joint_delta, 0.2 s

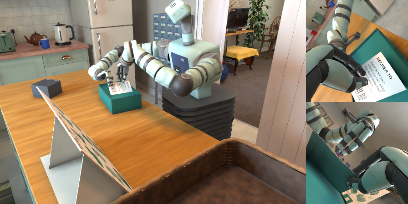R joints 86 52 -77 82 -1 57 50, 548 7 115, -1 85 -53, -11 53 84, 0, tips 13 33 104, 17 42 105, 3 41 105. L joints 85 53 -45 107 119 -84 15, 492 39 141, 7 -5 -100, -19 98 -7, 3, tips 13 -32 104, 18 -47 105, 3 -47 106. Torso joints 175. Base. Camera 826 1113 522, -39 -82 -41, -90 43 -1

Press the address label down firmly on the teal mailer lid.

R482492513487457534424500t500512496i500492496m501496498 L485471486494454521498499t500500500i500500500m500500500 B500500500
